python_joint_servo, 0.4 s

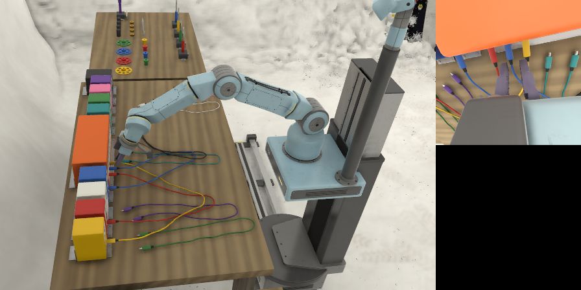R joints -5 58 -1 63 -13 40 -3, 803 59 83, 42 0 -91, 0 -100 -1, 18. Torso joints 539. Base. Camera 719 1304 1138, -18 -77 -62, -98 17 7
arm.servo_j([-0.092, 1.019, -0.010, 1.092, -0.224, 0.690, -0.050])
arm.gripper.move(0.018)
torso.move(0.539)
base.move(0.000, 0.000, 0.000)

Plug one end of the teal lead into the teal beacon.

arm.servo_j([0.002, 0.886, -0.003, 1.340, -0.184, 0.552, -0.043])
arm.gripper.move(0.021)
